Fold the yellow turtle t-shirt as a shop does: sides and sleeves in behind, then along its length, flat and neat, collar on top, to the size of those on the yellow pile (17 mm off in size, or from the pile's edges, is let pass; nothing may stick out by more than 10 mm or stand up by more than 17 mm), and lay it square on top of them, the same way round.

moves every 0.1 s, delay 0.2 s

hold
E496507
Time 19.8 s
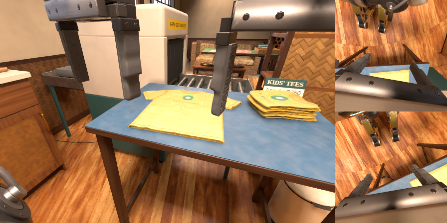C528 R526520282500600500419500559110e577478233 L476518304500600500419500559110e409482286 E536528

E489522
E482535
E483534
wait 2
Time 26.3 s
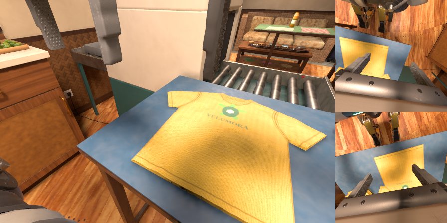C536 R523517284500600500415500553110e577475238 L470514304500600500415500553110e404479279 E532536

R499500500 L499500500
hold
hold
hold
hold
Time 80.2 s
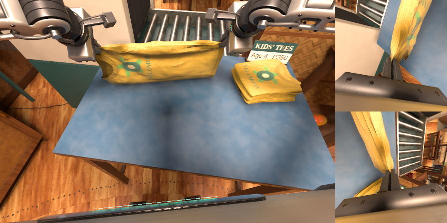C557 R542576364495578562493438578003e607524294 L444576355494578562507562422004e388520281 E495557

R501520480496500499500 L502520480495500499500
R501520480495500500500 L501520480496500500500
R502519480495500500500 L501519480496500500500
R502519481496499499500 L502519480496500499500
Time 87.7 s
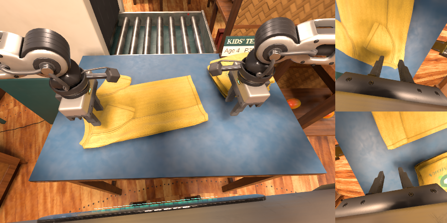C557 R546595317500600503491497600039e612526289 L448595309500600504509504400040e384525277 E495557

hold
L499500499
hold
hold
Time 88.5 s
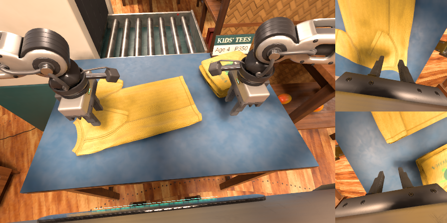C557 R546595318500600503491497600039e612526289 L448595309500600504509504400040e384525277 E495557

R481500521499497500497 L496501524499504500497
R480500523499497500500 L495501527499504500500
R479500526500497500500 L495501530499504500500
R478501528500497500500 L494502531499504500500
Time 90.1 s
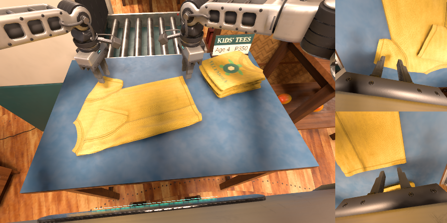C557 R515603362500600500473501596033e569533315 L439605358500600500479500402034e405532295 E495557

R494514516 L497510516501504500500
R497508509501499500500 L498506509
L500502503500501501500
L500500500
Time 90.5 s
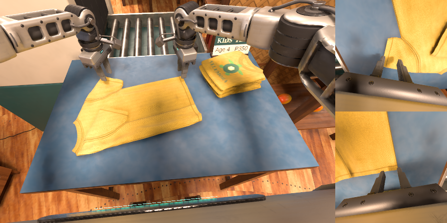C557 R512610370500600500471500596033e557539315 L437610365501600500473500404034e414537299 E495557

hold
hold
hold
R500503500 L500502500
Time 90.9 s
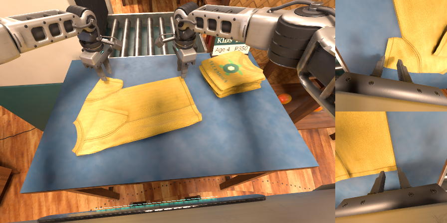C557 R512610370500600500471500596033e557539316 L437610365500600500472500404034e414537300 E495557

R500506500 L500505500
R500509499 L499509499
R500510499 L499510499
R500510499 L499510499
R500510499 L500510499501500499500
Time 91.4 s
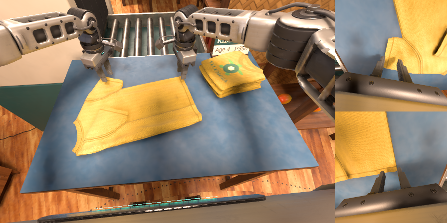C557 R512612370500600500471500596033e557540315 L437612365500600500472500404034e414538300 E495557

R500509499 L500509498
R500507499 L499507499
R500504500500500501500
hold
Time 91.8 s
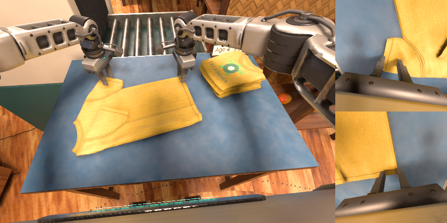C557 R512616369500600500471500596033e556542315 L437616365500600501472501404034e414540299 E495557

hold
hold
L500501500
R500502500 L500502500
L500503499
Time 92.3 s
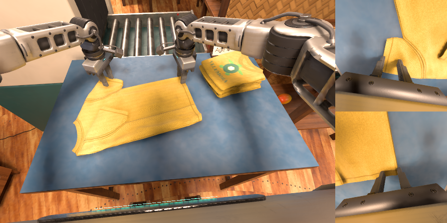C557 R512618369499600500471500596033e556543315 L437617365501600501472501404034e414541299 E495557

R500503499 L500503500
R500503500 L500504500
L501504500
R500501500 L500503500
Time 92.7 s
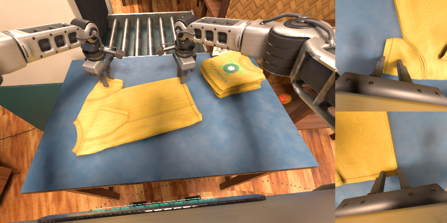C557 R512618369499600500471500596033e556543315 L437618365501600501472501404034e414541299 E495557

R500502500 L500504500
L500505500
R500503500
L500504500
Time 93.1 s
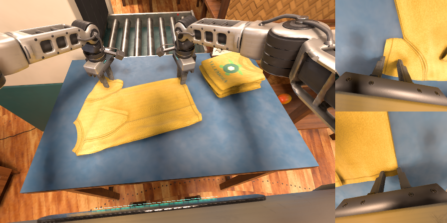C557 R512619369499600500471500596033e555543315 L437619365500600501472501404034e415542299 E495557

hold
R500504499499500500496 L500504499500500500496
R501504498
R501503498500500500495 L499505498499500500495
R501503498 L499505497
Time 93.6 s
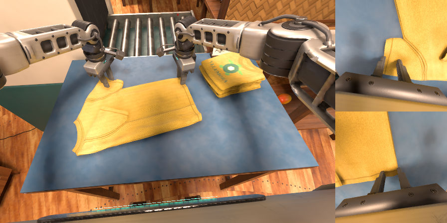C557 R512619369499600500471500596030e555544315 L437619365500600501472501404030e415542299 E495557

R501503498500500500496 L499504496500500500496
R501504497 L498505496
R501504497500500500495 L498505497499500500496
R501504497 L498505496
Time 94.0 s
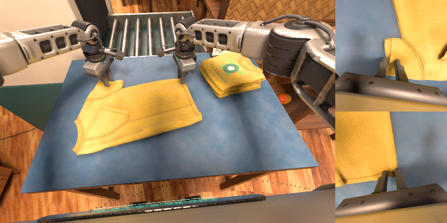C557 R513619368499600500471500596021e556543315 L437619364500600501472501404021e414542299 E495557

R501504497500500500496 L499505496499500500495
R501504497 L498505496
R501504497499500500497 L498505497500500500497
R501504497 L498505496
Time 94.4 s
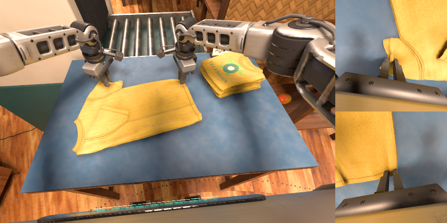C557 R513619367499600501471499596012e558543315 L436619363501600501472501404012e412541298 E495557

R501504497499500500495 L498505496499500501495
R501504496500500499495 L498505496
hold
R501504498499500500500
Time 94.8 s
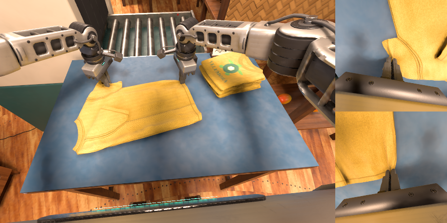C557 R513619367499600500471500596002e559543315 L436619362501600501472501404004e411541298 E495557

hold
hold
hold
hold
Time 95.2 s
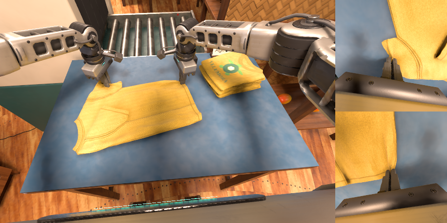C557 R513619366500600500471500596002e559543315 L436619362500600501472501404004e411541298 E495557

R501502499500500500500 L499500497
R501500499501500500500 L499496497500500501500
R501498499 L499491498501499501500
R500496499502500500500 L500488499502499501500
R500495499503500501500 L501487498502499501500
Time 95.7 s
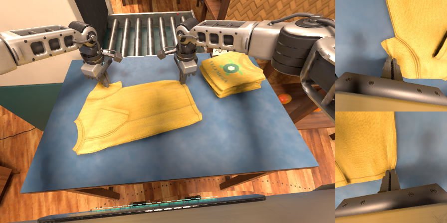C557 R514619366500600501470499596002e561542315 L436618361499600501472501404004e410540297 E495557

R500495499 L501487497502498501500
R501495499502501501500 L501486495502496501500
R500496499503500501500 L502486494502495500500
R501496498503500501500 L502485493503495500500
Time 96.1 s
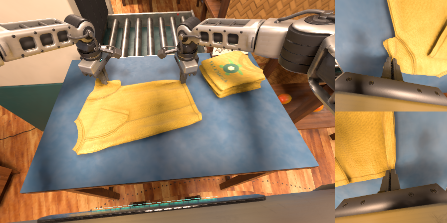C557 R514617365499600504471496596002e563541314 L436612360498600504475503403004e407537296 E495557

R501496497503500501500 L503485491503494501500
R501496497503500501500 L503486489503493501500
R501496497503500501500 L504487488503492501500
R500497497503500501500 L504487487503491500500
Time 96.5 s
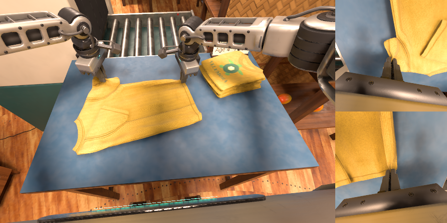C557 R514615364497600509471491595002e567540314 L437606356497600508483507402004e402533294 E495557

R501497496503500501500 L505488485503490500500
R502497495503500501500 L505489483503489500500
R502497495503500501500 L506490482504488500500
R501498495504500501500 L505491481504487500500
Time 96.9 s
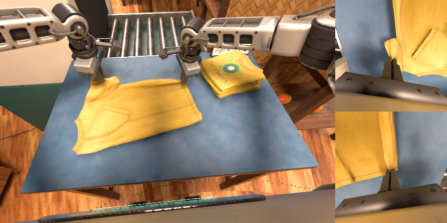C557 R514613363496599513471486595002e571539314 L439600350495599513496512401004e397529290 E495557

R501498495504500501500 L505493481504487500500
R502498494503500501500 L506495480504487500500
R502498495503500501500 L507497479504486500500
R502499495504500501500 L507498479504486500500
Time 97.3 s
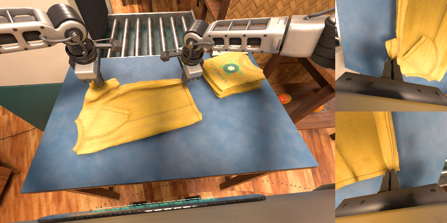C557 R515612360494598518471481594002e575537313 L442597342492598518515519403004e393527287 E495557

R501499494504500501500 L506500480504486499500
R502500495503500501500 L506502480504487499500e497499498
R502500495503500501500 L506504480504487499500
R502500495503500501500 L506505481504488499500
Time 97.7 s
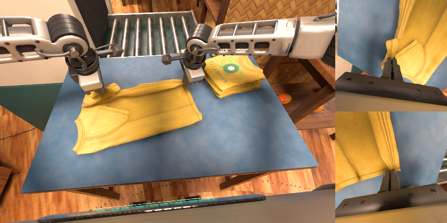C557 R516612358493597524472475593002e580537311 L445597332488597522536525410004e391527285 E495557

R501500495503500501500 L505507482504488499500
R501501496503500501500 L505508484503489500500
R501502496503500501500 L505508485503490500500
R501501496503500501500 L505509486504491500500
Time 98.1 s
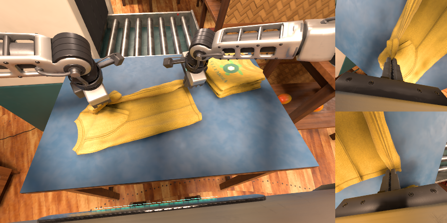C557 R516612356491596528472471591002e582537310 L447599325485596525550529418004e390528284 E495557

R501501496503500501500 L504510487504492499500
R501502497 L503510489503493500500
R501502498502500500500 L503510490503494500500
R501502498502500500500 L503509492503495500500
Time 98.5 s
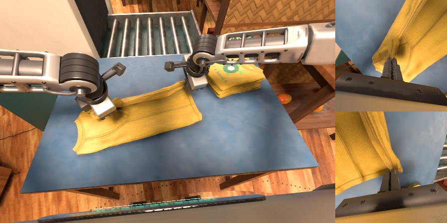C557 R517612354490594532473466590002e585537309 L449603320482594528560533427004e391531285 E495557

R501502498502500501500 L502509493502495500500
R501502498502500501500 L501509494502496500500
R500501499502500500500 L501508495502497501500
R500500499 L501504497
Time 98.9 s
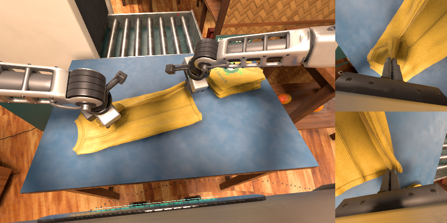C557 R517613353489593535473463589002e586538308 L450607316479593530566536434004e393536286 E495557

hold
L500500500
hold
hold
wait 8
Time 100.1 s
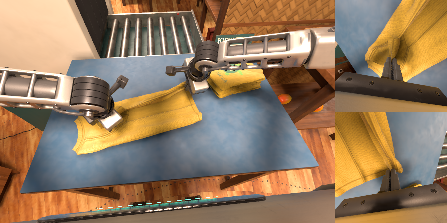C557 R517613353489593536473463589002e586538308 L450608315478593531566537435004e394537287 E495557

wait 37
R500501499501500501500 L500502499500499500500
R501501497 L501503498501499500500
R502501495501500501500 L501505497501499500500
R502500495502500500500 L502505496501499501500
R502501494502500500500 L502506496502498501500
R502501494502500501500 L502506495
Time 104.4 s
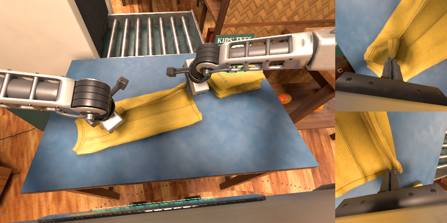C557 R518613352488592537473461588002e588538307 L450609314478592532567538436004e394538287 E495557

R502501494 L501506495501498501500
R502500494502500501500 L502506495501498501500
R502501494 L502506496502499501500
R502501494502500500500 L502505496502499501500e503502503
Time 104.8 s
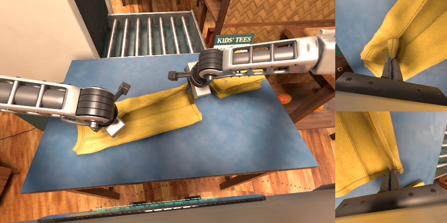C557 R518614350488591539474459587002e590539306 L451612312476591533568540438004e396540288 E495557

R502501495 L501505497e504501503
R502500496501500500500 L501504498501499500500
hold
hold
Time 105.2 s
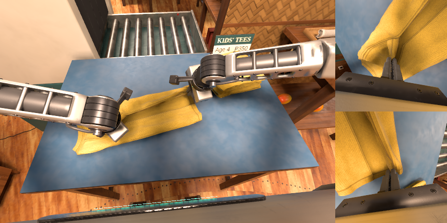C557 R519614347487590542474456586002e591540305 L452614311474590534568542440004e397541289 E495557

hold
hold
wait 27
R500500500500500500507 L500500499500500501510
R500501499 L501500498500500501506
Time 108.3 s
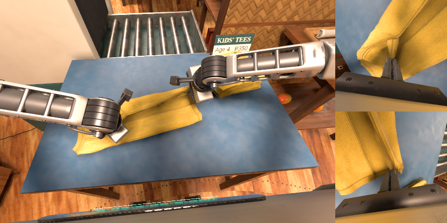C557 R520614347487590542474456586002e592540305 L452615311474590535569542441004e398542289 E495557

R501501497500499500509 L502501497500500501504
R501502496499499500500 L503502497499500500500
R501502496498500500503 L503502497498500499503
L502501498498500498500
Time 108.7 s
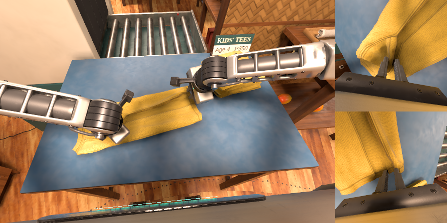C557 R520614346487590542473456586018e592540305 L452615310473590535568543441018e399542289 E495557

R501500498498500499500 L502501498498500498500
R501500496495500498500 L504500497497500497500
R502500494493500498500 L506500495495500496500
R502499492492500498500 L508499493494500496500
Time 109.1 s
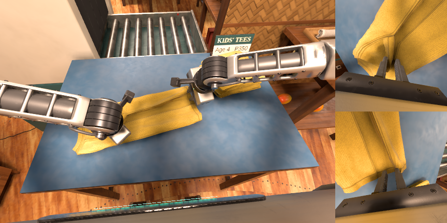C557 R520615345488591539473459587021e592540305 L454615309475592532569540440021e398543289 E495557

R503498491492500498500e497492503 L509498492493500495500
R503496491492500497500 L509496492492500494500
R503493491491500497500 L508493492492500494500
R502489492491500497500 L508489493493500494500
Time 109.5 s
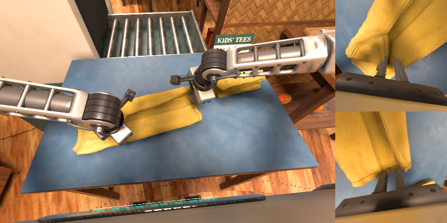C557 R521614341491596528472471591021e591537306 L457615305482596523572529436021e398543289 E495557

R502485493491500497505 L507485494493500494505
R501480495491500497500 L505480496492500495500
R501476497491500498505 L503476497492500495506
R501474499492500498500 L501474499493500495500
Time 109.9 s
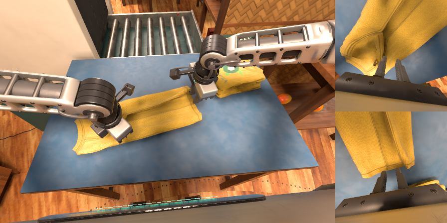C557 R522609338495599515471484594026e590534307 L460609303491599512574515434026e396540288 E495557

R500474499493500498500 L500474500494500495500
R499477500494500498500 L500478500495500496500
R500482500495500498500 L500482500496500498500
R501490501497500499500 L500490500498500499500
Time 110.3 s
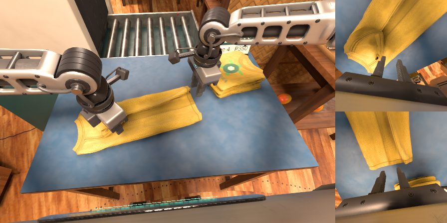C557 R522598337498600504470496595031e589529308 L461598302498600502574503433031e392535286 E495557

R500497500499500500503 L500497501499500499503
R500500500500500500500 L500500500
hold
hold
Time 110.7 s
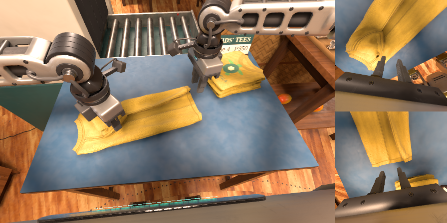C557 R522594337499600500470500595034e588527308 L461595302500600499574500433031e391533285 E495557

hold
hold
hold
R497500502500496500500 L499500503501496500500
R495500505500492500500 L497500505501492500500
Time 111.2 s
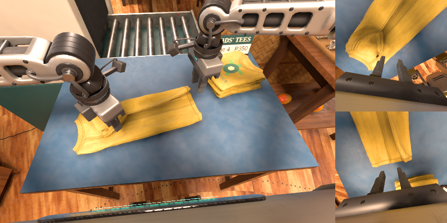C557 R523594337500600500470500595034e588527308 L461595302500600499574500433034e391533285 E495557

R494501506500490500500 L495501506500489500500
R493501507500489500503 L494501507500488500503
R492501507500488500500 L494501508500487500500e498497498
R492501508500486500500 L494501508500486500500
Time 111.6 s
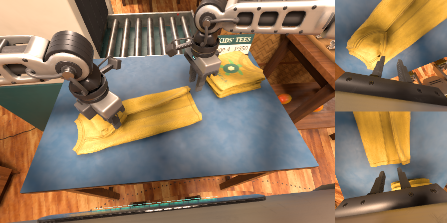C557 R521594339500600500459500591034e586527309 L459595304500600500582500443034e390533284 E495557

R493501508500485500500 L494501508500484500500
R492502508500484500503 L493501508500483500500
R492502508500484500500 L493501509500483500500
R492503508500483500500 L493502508500483500504
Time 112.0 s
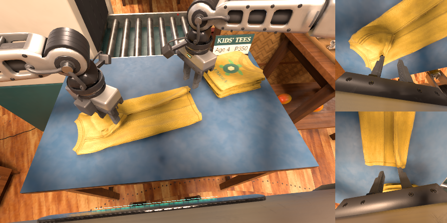C557 R517595343500600500441500581040e582528311 L457596308500600500593500462037e389533283 E495557

R493503508500483500500 L493503508500482500500
R493504508500482500500 L494503508500481500500
R493504508500482500500 L494503508500481500500
R494504507501481500504 L493503508501481500503
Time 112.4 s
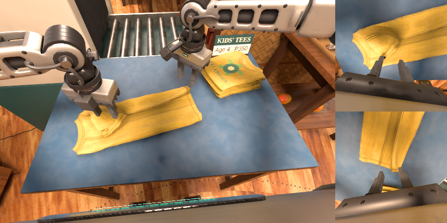C557 R514596346500600500423500564040e577529313 L454596311500600500599500488041e388534282 E495557

R495504507501481500500 L493504507501481500500
R496505506500481500500 L494504507500481500500
R497505506500482500500 L495504506500481500500
R498505505500482500500 L495504505500481500500
